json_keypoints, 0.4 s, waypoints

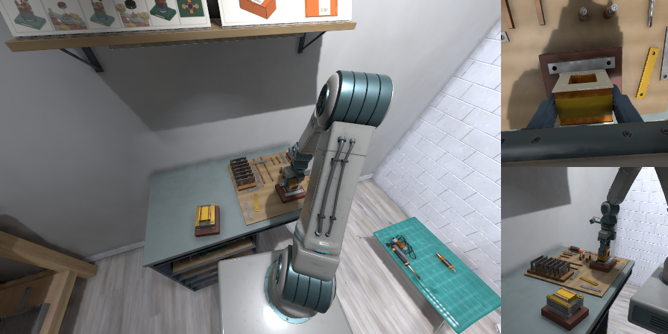R 461 -151 95, 8 -3 -100, 13 -99 4, 62. Base. Camera 3 137 749, 67 -11 -73, -17 -99 0
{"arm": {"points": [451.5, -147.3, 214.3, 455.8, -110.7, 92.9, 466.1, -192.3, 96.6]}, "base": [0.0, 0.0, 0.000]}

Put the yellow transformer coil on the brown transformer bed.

{"arm": {"points": [450.1, -148.2, 213.6, 453.8, -115.3, 92.4, 463.1, -188.9, 95.5]}}
